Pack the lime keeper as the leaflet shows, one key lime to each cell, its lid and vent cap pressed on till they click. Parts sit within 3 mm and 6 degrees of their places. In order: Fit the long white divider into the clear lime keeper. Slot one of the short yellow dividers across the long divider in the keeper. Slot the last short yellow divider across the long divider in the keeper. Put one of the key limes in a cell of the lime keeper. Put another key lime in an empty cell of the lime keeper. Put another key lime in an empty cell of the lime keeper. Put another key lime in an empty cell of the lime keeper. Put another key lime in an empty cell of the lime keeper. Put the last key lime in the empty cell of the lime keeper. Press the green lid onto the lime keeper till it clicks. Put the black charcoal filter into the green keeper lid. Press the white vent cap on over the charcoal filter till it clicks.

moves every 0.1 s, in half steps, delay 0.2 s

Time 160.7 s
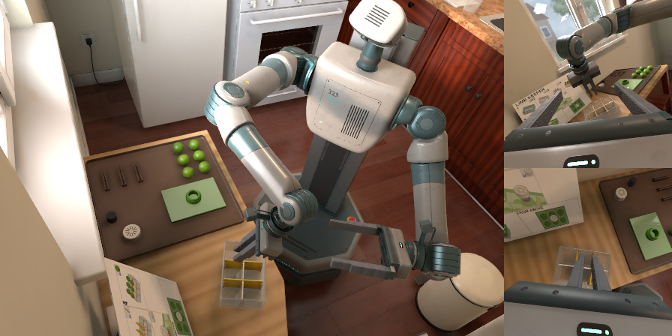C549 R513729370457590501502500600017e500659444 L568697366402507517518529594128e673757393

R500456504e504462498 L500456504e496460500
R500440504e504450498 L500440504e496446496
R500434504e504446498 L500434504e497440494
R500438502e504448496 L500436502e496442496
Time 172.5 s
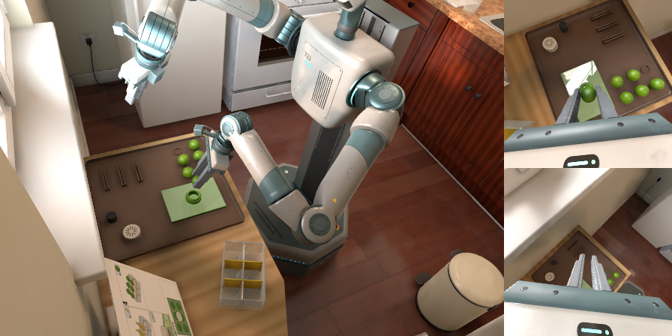C549 R434673457463590522551500586017e469616527 L481736435458591498485495599038e563708385

L562492361493480507500
L562494363494480505500
L562496361494478505500
L562500361494478505500
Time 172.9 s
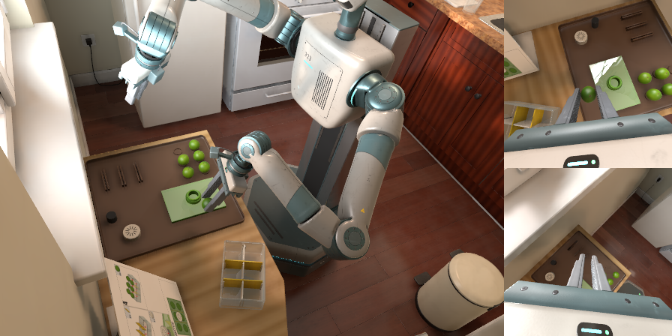C549 R435673457463590522551500586017e469616527 L489735415455589492475497597038e583707375

L564504361493478507500
L564506363493480507500
L559512372494480505500
L552516384494482505500
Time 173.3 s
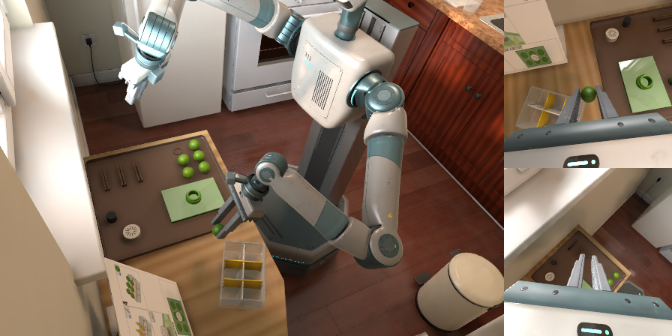C549 R435673457463590523551500586017e469616527 L499735393454587484464498593038e602704369

L542524407496486504500
L532530432496490504500
L519534461
L509536483
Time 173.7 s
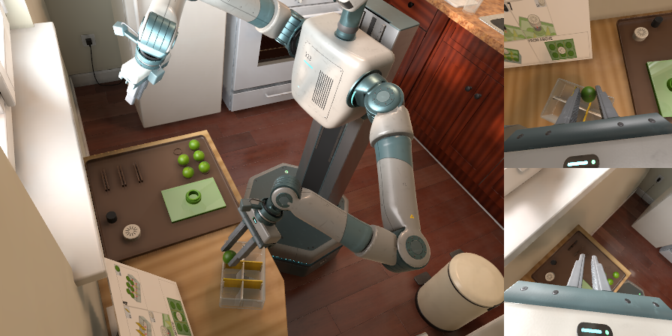C549 R435673457463590523551500586017e469616527 L508738372453585476455500589038e618703367

L504528494
L502522500
hold
hold
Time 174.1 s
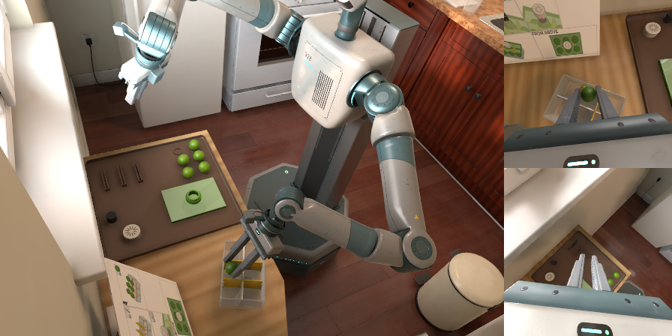C549 R435673457463590523551500586017e469616527 L510744368453585475453500588038e623704367

hold
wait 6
L498496504
hold
hold
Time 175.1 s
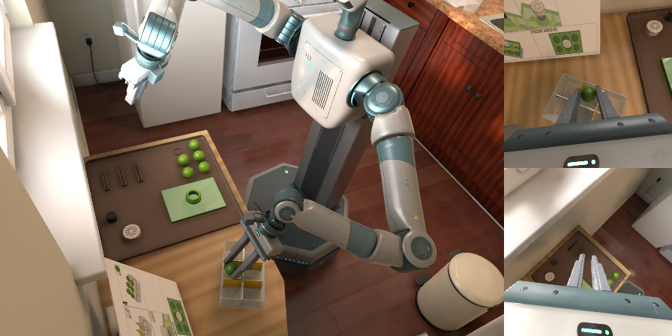C549 R435673457463590523551500586017e469616527 L510745368453585475453500588038e623704367

L500498504
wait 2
L502498504
L504496504
hold
L506496504
